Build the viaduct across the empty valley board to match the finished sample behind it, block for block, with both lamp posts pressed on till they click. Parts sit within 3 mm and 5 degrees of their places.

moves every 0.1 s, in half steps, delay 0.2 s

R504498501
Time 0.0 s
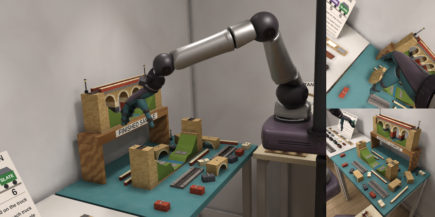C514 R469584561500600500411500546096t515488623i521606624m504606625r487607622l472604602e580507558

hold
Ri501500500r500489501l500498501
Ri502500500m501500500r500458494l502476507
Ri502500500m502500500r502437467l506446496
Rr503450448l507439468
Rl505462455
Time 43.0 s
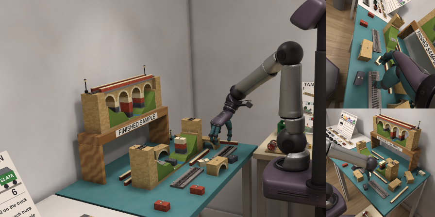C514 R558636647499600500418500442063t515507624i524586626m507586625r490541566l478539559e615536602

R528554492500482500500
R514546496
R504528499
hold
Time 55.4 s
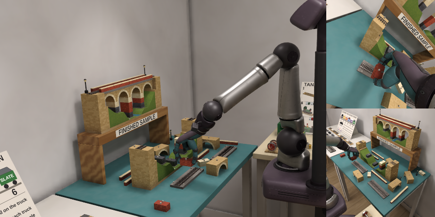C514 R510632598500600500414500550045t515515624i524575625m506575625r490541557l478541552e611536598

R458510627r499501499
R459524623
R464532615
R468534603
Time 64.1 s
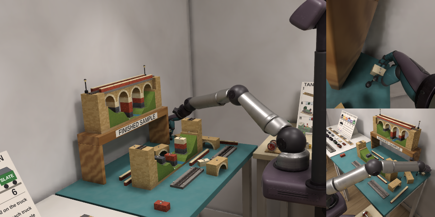C514 R490653748476597496422483560024t515527624i524565625m506566625r490540561l479539555e580586669

R521396480
R537388466
R560392446t502514496r500501498l500501499
R574404430
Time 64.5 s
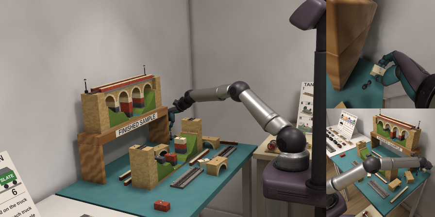C514 R492639747476597496421483559024t515527624i524565625m506566625r490541558l479539553e583577665

R574422409500500500500e567386419
R565438393r499501499l500501499
R544450378500500500500
R524458369
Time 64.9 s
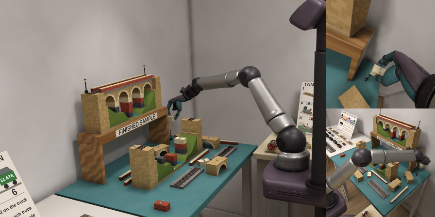C514 R504623735475597497422482559024t515527624i524565625m506566625r490542557l479540552e595557652

R503464364500492500500
R489468366498484499500
R482472376499470497500
R480476388499460497500
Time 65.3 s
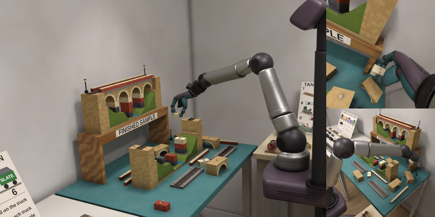C514 R507616712475597496421482558024t515527624i524565625m506566625r490542556l478541551e601546637

R478480400500454500500
R478480406500452500500
R478482408500450500500
R476482408498450499500
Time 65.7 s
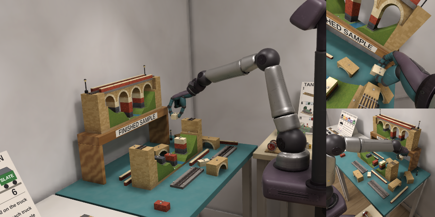C514 R504612693477597491409483539024t515527624i524565625m506566625r490542556l478541551e605543633

R476484408498450499500
R475484410498452499500
R475484410500452500500
R475486410499452502500
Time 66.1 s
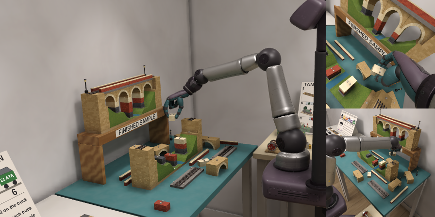C514 R499609677482597485402483510024t515527624i524565625m506566625r490542556l478541551e605544634

R474488407499450502500
R474490407498450499500
R474492407498452499500
R476496408498452499500
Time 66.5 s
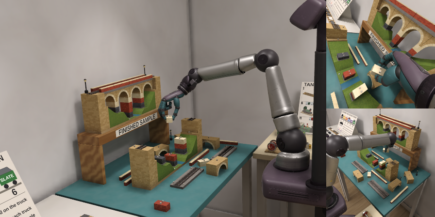C514 R495607661486597480403483482024t515527624i524565625m506566625r490542556l478541551e602545636

R476502408500452500500
R474506407500452500500
R474514407500452500500
R476520408500452500500
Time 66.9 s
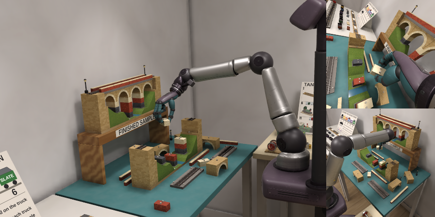C514 R490607645493597477412483455024t515527624i524565625m506566625r490542556l478541551e596548639

R476530412499452502500
R478540415497452501500
R480558426498454499500
R483572436498458499500
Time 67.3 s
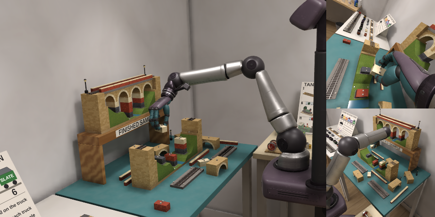C514 R486610631499597476427483434024t515527624i524565625m506566625r490542556l478541551e589552642

R489580456500470500500
R494576475499480502500
R499562489
R501548496500496500500
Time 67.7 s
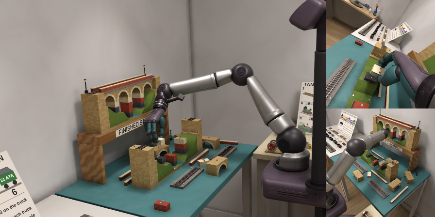C514 R483623619506597476446483417024t515527624i524565625m506566625r490542556l478541551e577561646

R503528499
Rt503514496r500501499l500501500
hold
hold
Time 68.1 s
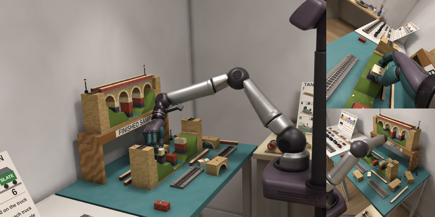C514 R483631618507597476449483416024t515527624i524565625m506566625r490542556l478541551e575564647

hold
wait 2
R504498501
hold
hold
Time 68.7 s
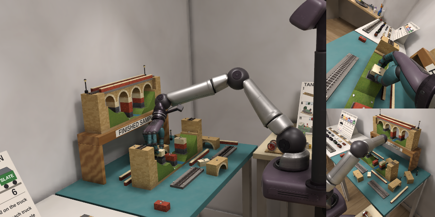C514 R483631618507597476449483416024t516527624i524565625m506565625r490543556l478542551e575564647

R502498501
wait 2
R502500501502498501500t501514496
R500500500504496499500
R501502498505496497500
R501506498
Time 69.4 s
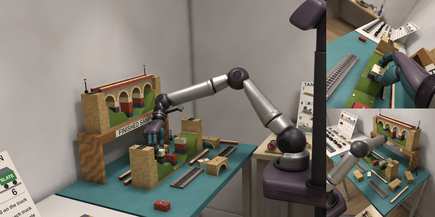C514 R483632618507597477450484415024t516527624i524565625m506565625r490543556l478542551e575564647

R503510499
R502512501
R502510501
R502506501
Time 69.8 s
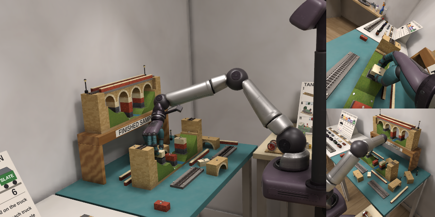C514 R483633618508597479450486414024t516527624i524565625m506565625r490543556l478542551e574564647

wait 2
Rt500508498i499495499m500497499
R503498499t500501500i500499500m500499500
Rt500498500i500502500m500502500
Rt500496500i500504500m500504500
R502498501t500494500i500508500m500507500r500499502l500500501
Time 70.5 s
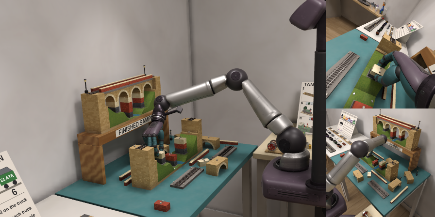C514 R483634618508597479450485414026t516525624i524566626m507566625r490543556l478542551e574564647

R502494501i500506500r500498504l501498503
R502480501t499498500r500499503l501498506
R503462499t499496500i500505500m500505500r500499506l501499503
R503444484502506501500t499488500i500512500m500513500l500500502
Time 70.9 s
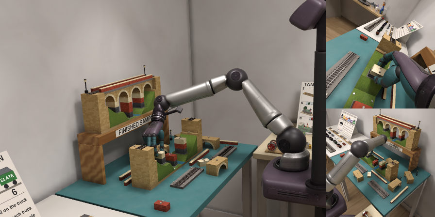C514 R483633618508597479450486414038t516520624i524573626m507573625r490541559l478540554e574564647

R504432468502512501500r500500504l500500502
R505428445504524501500r500500502
R508430431504534501500r500500502
R508434425506542502500l501500501
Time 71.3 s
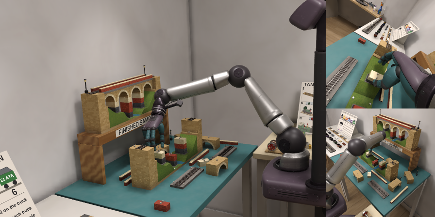C514 R483623614507598479445486418061t515509624i524585626m507585625r490541564l478540557e578558642

R508438425506544502500l501500501
R508440425506546502500r500499501
R508442425506546502500l500499501
R507448420506546500500
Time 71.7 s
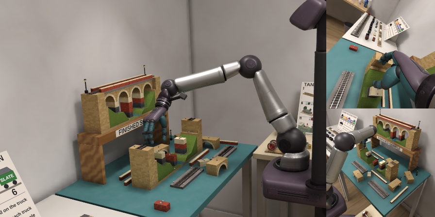C514 R483612601501598482426489434063t515508624i524585626m507586625r490541565l479540558e587547630

R507458416508546501500
R507474410509546499500
R507490408507546498500
R507508408507548498500
